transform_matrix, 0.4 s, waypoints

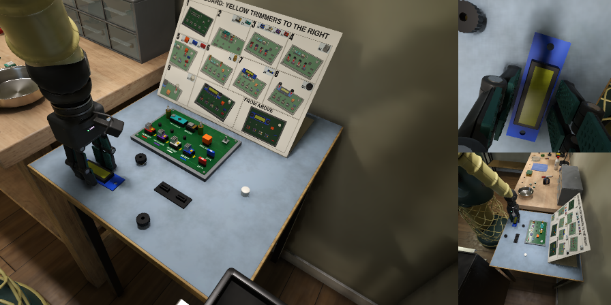R 549 -107 23, 0 0 -100, -93 -38 0, 41. Base. Camera 474 -585 494, 50 52 -70, 77 -63 9
matrix: 0.376 -0.927 0.004 0.549 -0.927 -0.376 -0.001 -0.107 0.002 -0.003 -1.000 0.023; gripper: 0.041
base: 0.000 0.000 0.000

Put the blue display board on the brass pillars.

matrix: 0.377 -0.926 0.005 0.549 -0.926 -0.377 -0.001 -0.107 0.003 -0.004 -1.000 0.023; gripper: 0.016
